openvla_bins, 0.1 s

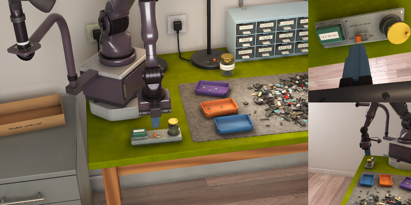R 3 55 1564, 4 74 67, 99 -10 5, 0. Camera 1651, -6 -85 -52

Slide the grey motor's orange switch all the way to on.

128 135 133 120 130 127 0
